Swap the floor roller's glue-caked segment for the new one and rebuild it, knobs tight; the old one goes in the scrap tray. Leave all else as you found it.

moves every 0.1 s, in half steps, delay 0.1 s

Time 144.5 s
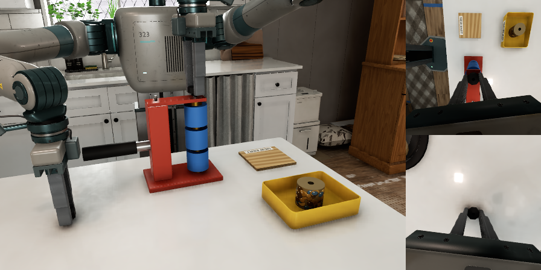C521 R428596387500600500476500597032e362518440 L495544433500600500535500406032e569482474

L504502502500642500500
L504502502500644500500
L504502502500644500500
L504502502500644500500
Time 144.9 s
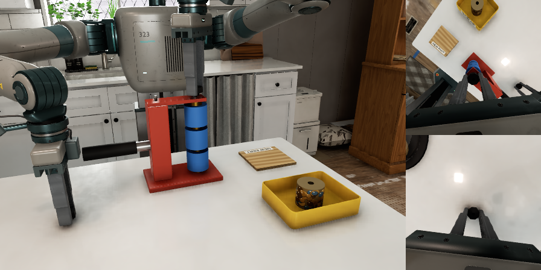C521 R428596387500600500476500597032e362518440 L495544433500600500455500411032e570487473

L504502502500644500500e498528491
L502502503500644500500
L502502503500644500500
L502502503500644500500
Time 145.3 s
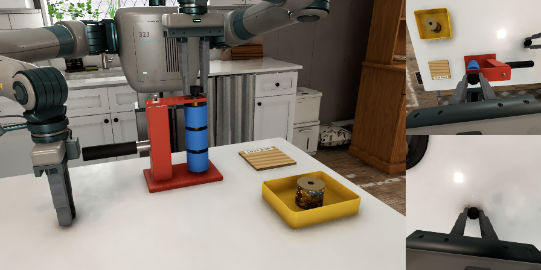C521 R428596387500600500476500597032e362518440 L495544433500600500404500474032e570492471

L502502503500640500500e493522491
L502502503500620500500e500500500
L502502503500594500500e500488503
L502502503500558500500
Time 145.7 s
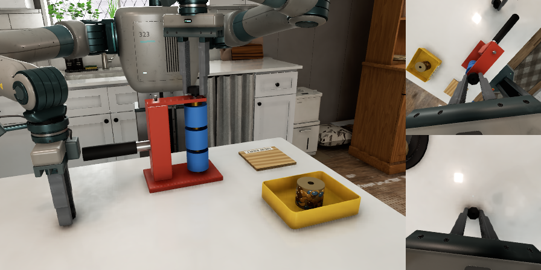C521 R428596387500600500476500597032e362518440 L495544433500600500414500550032e569495470

L502502503500530500500
hold
hold
hold
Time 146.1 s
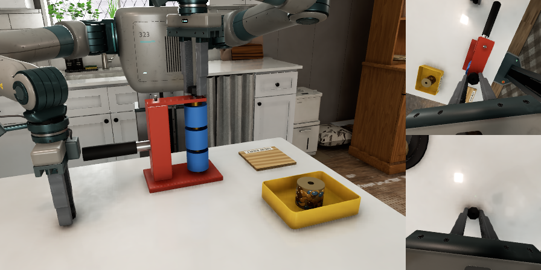C521 R428596387500600500476500597032e362519440 L495544433500600500429500571032e569493471

L502498503
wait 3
L502500503500494500514
L502502503500480500500
L502502503500442500500
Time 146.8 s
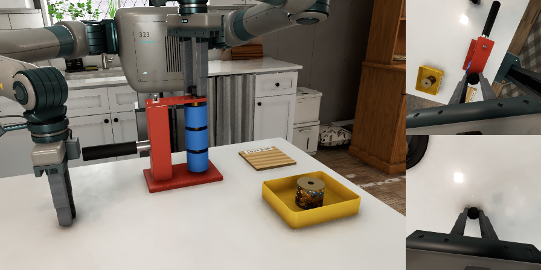C521 R428596387500600500476500597032e362519440 L495544433500600500429500570046e569493471

L501500502500402500500
L500498503500374500500
L500498503500362500500e497474505
L501498504500358500500
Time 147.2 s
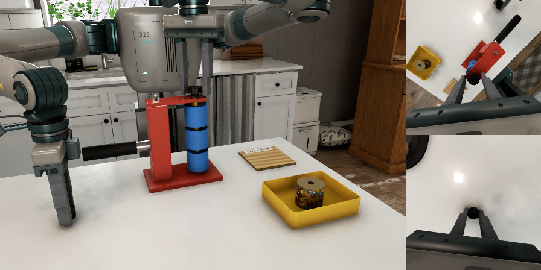C521 R428596387500600500476500597032e362518440 L495544433500600500405500531046e570491471

L502498503500356500500
L502498503500356500500
L501498502500356500500e495472507
L500498503498356501500
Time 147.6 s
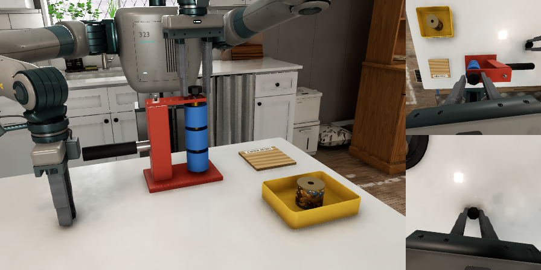C521 R428596387500600500476500597032e362519440 L495544433500600500413500451046e570486473

L500498503498356501500
L502498503498356501500e497470510
L502498503500358500500
L502498503500358500500
